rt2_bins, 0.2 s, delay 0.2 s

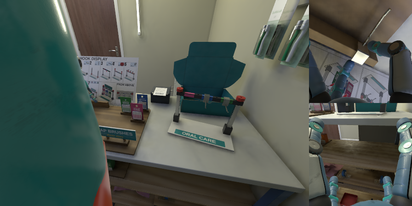R 301 -62 815, 48 88 5, 62 -30 -73, 126, tips 0 -73 123, 72 0 123, 0 72 123, -72 0 123. L 99 815 894, -1 0 -100, -84 -55 1, 35, tips 0 24 123, 96 0 108, 0 -24 123, -96 0 108. Base. Head 57 30. Camera 124 76 1227, 47 73 -50, 84 -54 0

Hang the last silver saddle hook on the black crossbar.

0 128 128 128 128 128 128 0 128 128 128 128 128 128 128 128 128 128 128 128 128 128 128 128 128 128 199 128 125 128 128 128 128 128 131 128 128 128 128 128 128 128 128 128
